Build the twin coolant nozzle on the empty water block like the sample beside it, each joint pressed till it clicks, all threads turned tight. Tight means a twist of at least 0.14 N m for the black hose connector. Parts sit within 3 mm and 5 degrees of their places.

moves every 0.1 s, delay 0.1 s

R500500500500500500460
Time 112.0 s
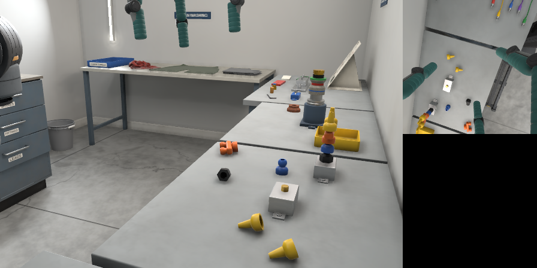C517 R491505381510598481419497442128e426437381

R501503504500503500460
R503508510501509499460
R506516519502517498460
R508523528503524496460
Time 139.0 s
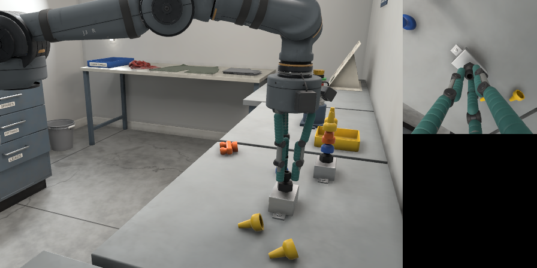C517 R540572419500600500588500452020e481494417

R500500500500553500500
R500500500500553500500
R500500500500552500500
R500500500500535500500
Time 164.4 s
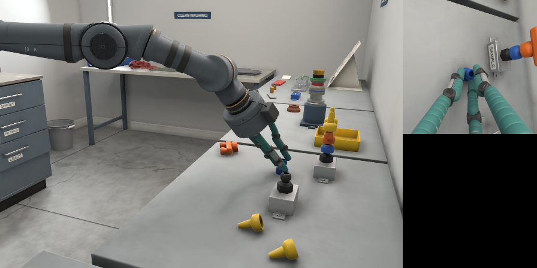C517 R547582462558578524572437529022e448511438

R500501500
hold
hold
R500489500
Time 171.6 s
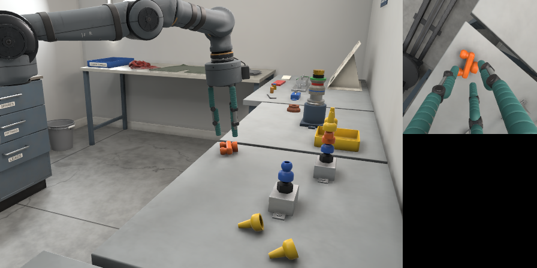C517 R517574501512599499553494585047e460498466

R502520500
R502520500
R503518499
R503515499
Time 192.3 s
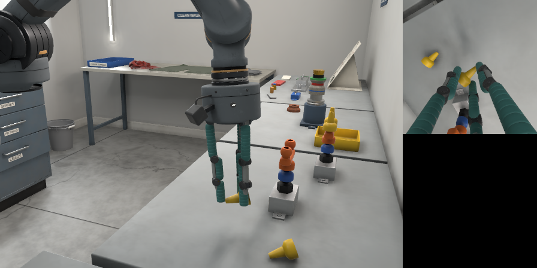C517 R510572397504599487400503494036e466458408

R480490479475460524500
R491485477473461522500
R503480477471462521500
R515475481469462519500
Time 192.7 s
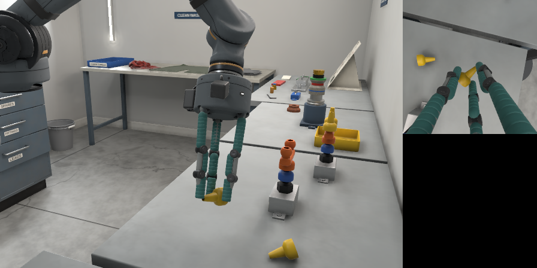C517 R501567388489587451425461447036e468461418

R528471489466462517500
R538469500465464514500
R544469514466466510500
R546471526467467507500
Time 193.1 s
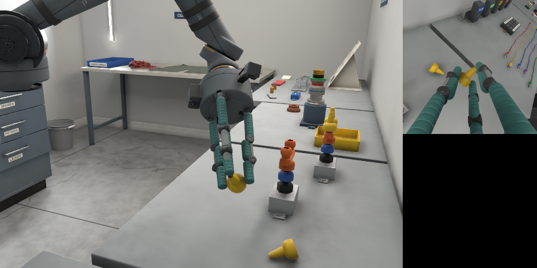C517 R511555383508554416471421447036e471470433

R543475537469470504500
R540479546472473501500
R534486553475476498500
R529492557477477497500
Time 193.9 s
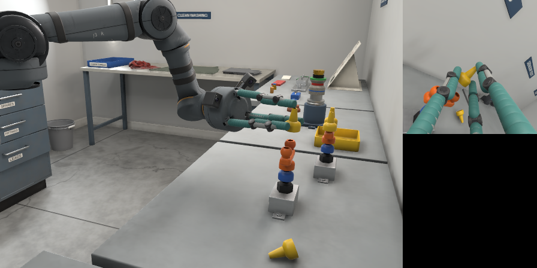C517 R540542421567488427489401507036e468500459

R502514507
hold
R500501500500500501500
hold
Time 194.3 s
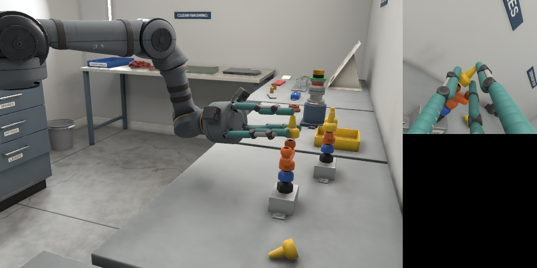C517 R541548427572483433487402511036e467508460

hold
R500505500
R500509500
R500511500
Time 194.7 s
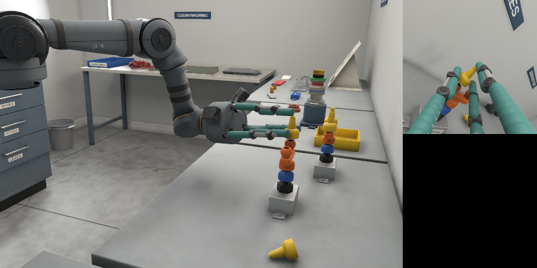C517 R541549427572483432487401511036e467509460

R500511500
R500511500500500501500
R500511500501499502500
R501514500501499504500
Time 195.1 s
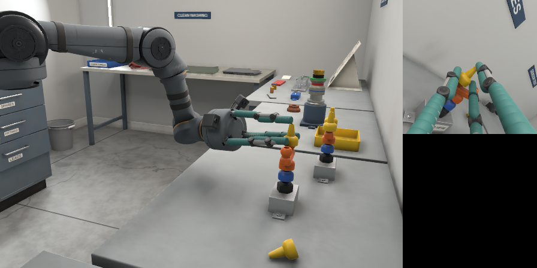C517 R540552427572482433487402512036e467513460

R501516500501500505500
R500515500
R500513500
R501507499501501503500
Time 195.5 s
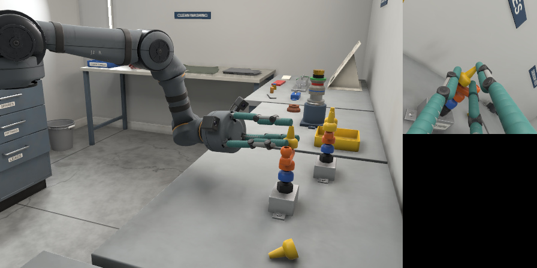C517 R540554427572482433487402512036e467515460

R501501499501501501500
R501499499
hold
R500498500500500500500
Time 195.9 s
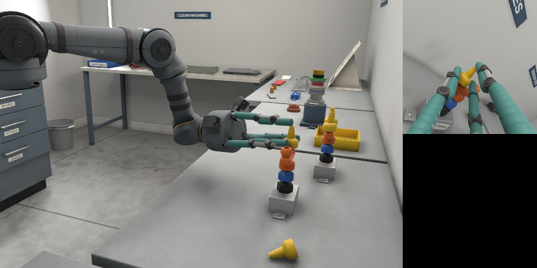C517 R541553427572483433488401511036e467513460

hold
hold
R500499500499500499511
hold
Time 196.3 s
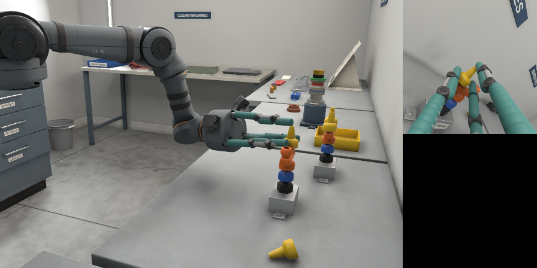C517 R541553427572484432488401511036e467513460

hold
hold
R495502505
R485504514
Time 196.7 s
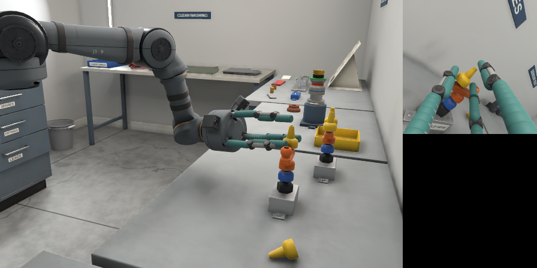C517 R541553427572482433487402512047e467513460

R477505517501503501500
R474504509504508502500
R472504493508515504500
R467504475511523506500
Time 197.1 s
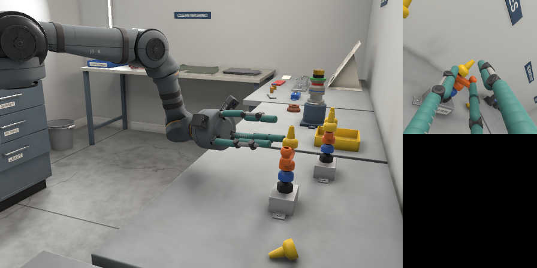C517 R532555432569485429489401510047e462513466

R463504463515527507500
R462505457518529507500
R464505456520530505500
R468505458522530503500
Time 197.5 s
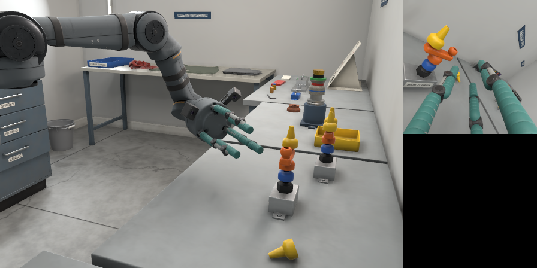C517 R517557418538508408499400491047e464502465

R474506462524531501500
R481507467525531498500
R490507472526530495500
R497507475527530492500
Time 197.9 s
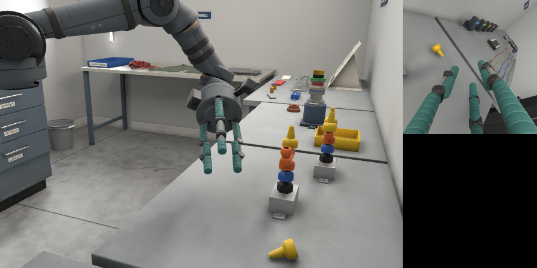C517 R505559402496541409490409460047e471489449

R505507477527531488500
R512507479527531485500
R519507480526532481500
R524507479525533478500
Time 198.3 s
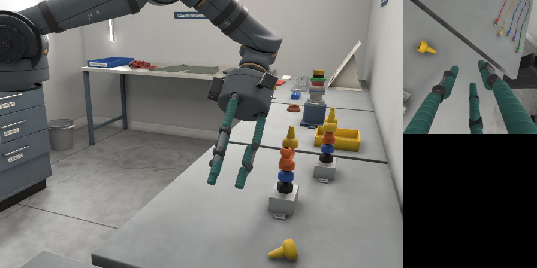C517 R507563393471575441453435441047e478479425

R527508478523533475500
R528509477521534472500
R526510478518533472500
R523512478514531472500
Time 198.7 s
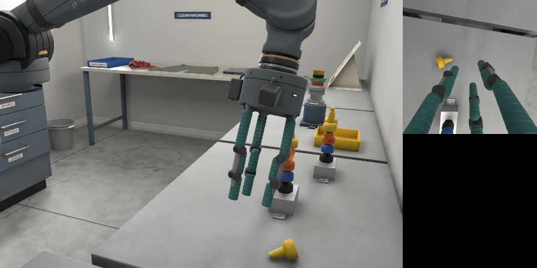C517 R518566383484597484411479460047e476471401

R517514482509525477500
R510516488505517485500
R505514494503509492500e493506497
R502508498
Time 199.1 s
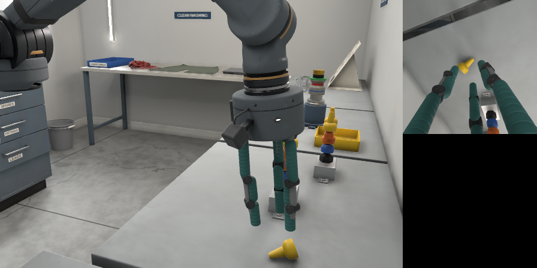C517 R526572375515599500401514496047e469468392

hold
hold
hold
hold
R501509500
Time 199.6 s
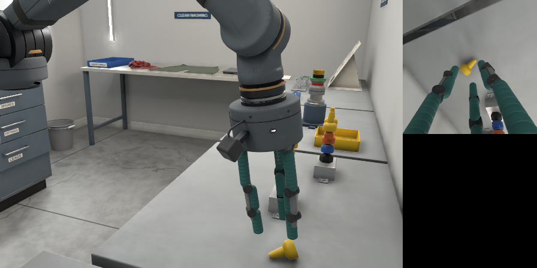C517 R526574375517599501401517499047e468469392

R502517500500499500500
R503520500
R504519501
R503518501
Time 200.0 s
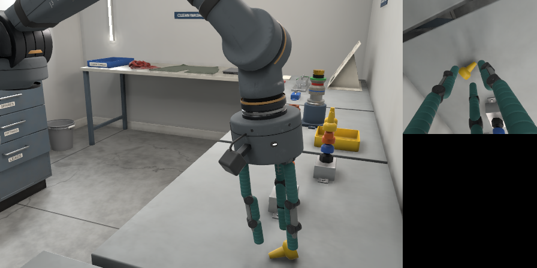C517 R527579375517599501401517498047e470473391

R502515500
R502508499
R501503500
hold
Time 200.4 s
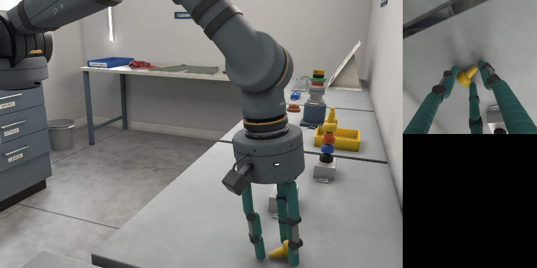C517 R528586375517599501401517498048e472477390

R500500500499500500460
R500500500499500500460
R500500500500500500460
R500500500500500500461
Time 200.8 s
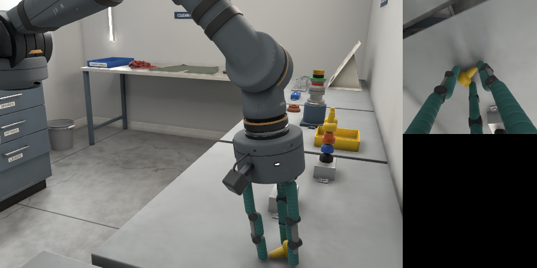C517 R529586375517599500401517498039e472477391

hold
hold
hold
hold
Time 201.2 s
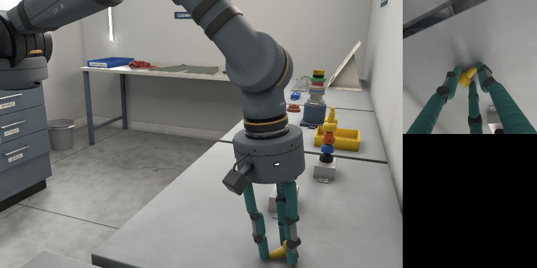C517 R529586375517599500401517498037e472477391

hold
hold
R500488500
R500476500
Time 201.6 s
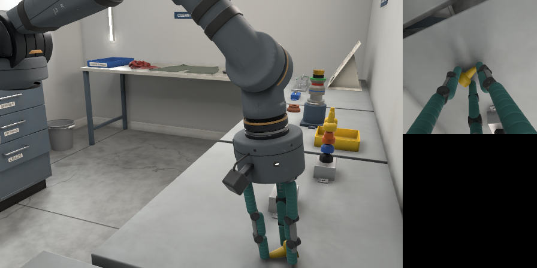C517 R528585375517599500401517498036e472477391

R499469501501502499500
R500468503503507496500
R502465509507519490500
R504462514511529485500
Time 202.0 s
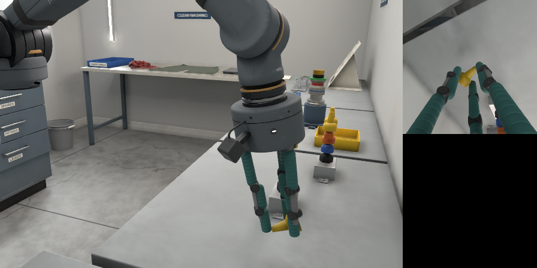C517 R529572376522598501403522506036e468469392

R504464517515534483500
R504469517518535483500
R504476515520532484500
R503480514520528486500
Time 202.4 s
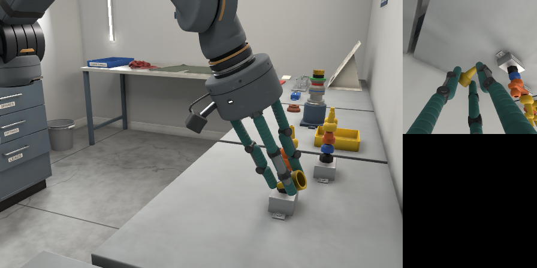C517 R530557383548588506427536558036e453459399

R503482514521526486500
R503483515523525486500
R503484514525524486500
R504484515528524486500
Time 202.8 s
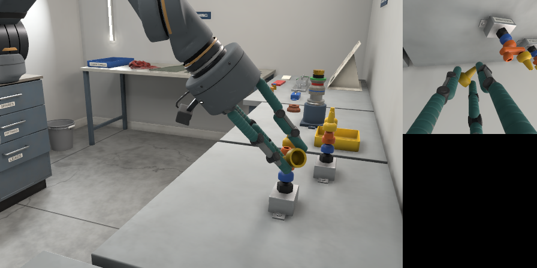C517 R532550390568573510463522590036e442460403

R504485516531523486500
R504485517535523485500
R504486517539522484500
R504488519543520483500e497518500
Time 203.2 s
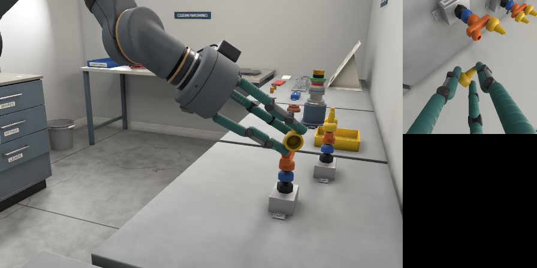C517 R533543397585550514497478598036e432466405

R504490519546516483500e507520498
R505493519547513484500e514528499
R504496520548509484500e521536500
R503500520548505484500e523546502
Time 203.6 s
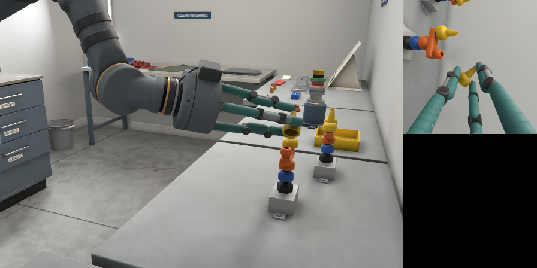C517 R535539405597517516504421561036e433475405

R503507518546500485500
R501514518541497486500
R500520513527497491500
R500522508513498496500
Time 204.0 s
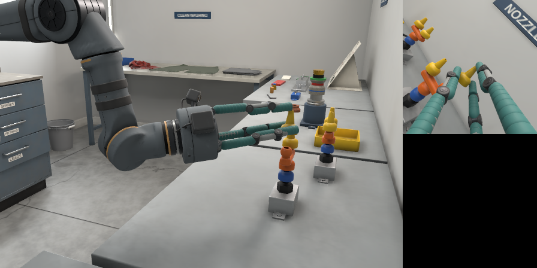C517 R535543412598486516485401502036e442496407

R500514503505499499500
R500505501
hold
hold
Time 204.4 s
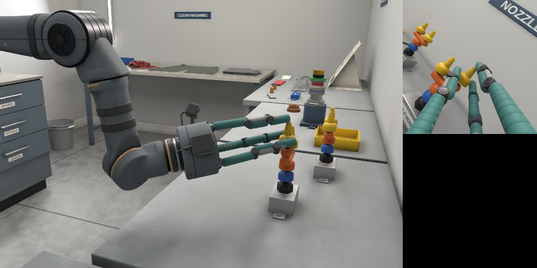C517 R535548413597483516483402495036e444506408

hold
hold
R500505500500500499500
R500509501
R500511501499500499500
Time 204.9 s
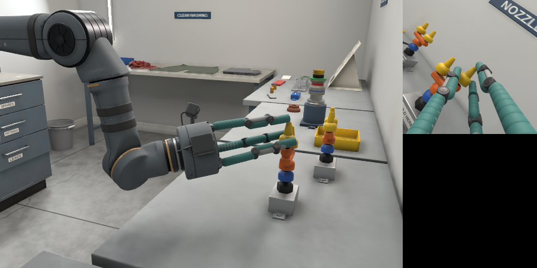C517 R535549413597482516483402495036e444507408

R500511500
R499510500500500501500
R499511501500500502500
R499514502499500503500
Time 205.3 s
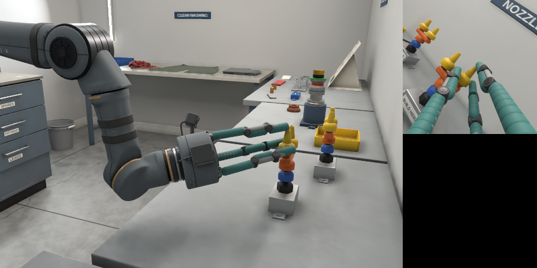C517 R535552413597481516481402495036e444511408

R499517503499500505500
R498520503499499506500
R498523503499499507500
hold
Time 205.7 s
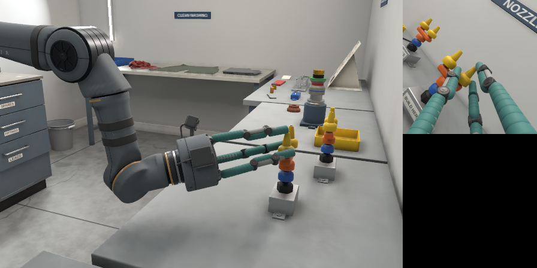C517 R535553413597481516481402495036e444513408

R498519504
R499511503499500504500
R500502501499500501500
R501499501
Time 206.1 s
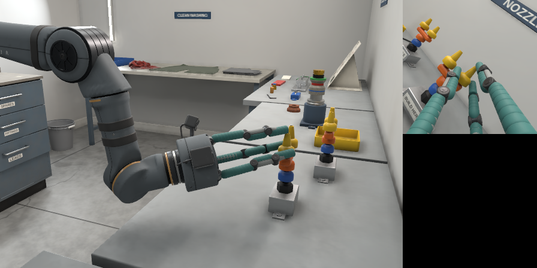C517 R535553413597481516482402495036e445513408

R501498500
R500498500
R500498500501500499500
hold
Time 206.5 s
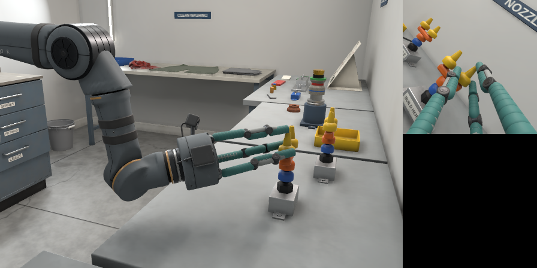C517 R535553413597482516483402496036e444511408

hold
R500498500500500500511
hold
hold
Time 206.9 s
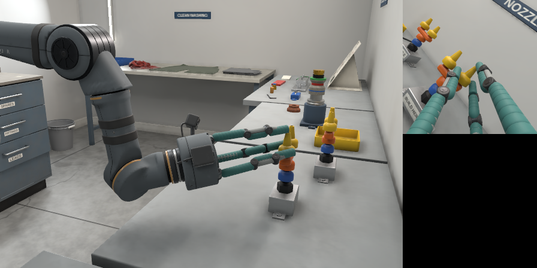C517 R535553413597482516483402496036e444511408

hold
R498502500
R486503498
R474504496500500500522
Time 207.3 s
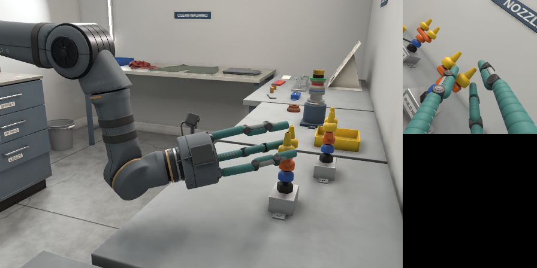C517 R535553413597482516482402496048e444511408

R477499496498498505500
R486494498496497510500
R491490498496498516500
R489489498496499521500
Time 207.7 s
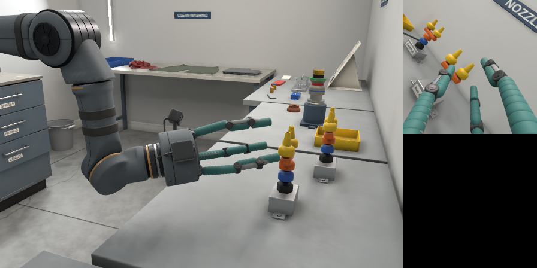C517 R526552412598490518490401498067e439504404

R481490496496500523500e490430498
R473493495497501522500e484434501
R473497496498502518500e483450504
R477498497499502513500
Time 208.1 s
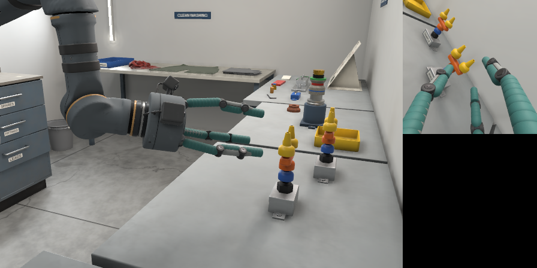C517 R518548410596522517521402503070e434475403

R487500498499501507500
hold
hold
hold
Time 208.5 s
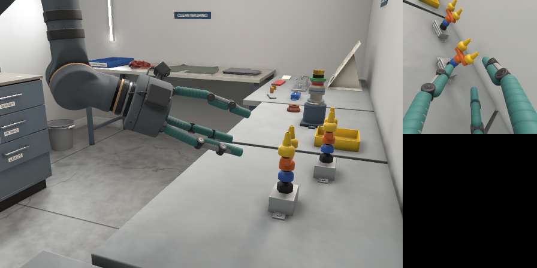C517 R512548409593534515533406504070e430466404

hold
hold
hold
hold
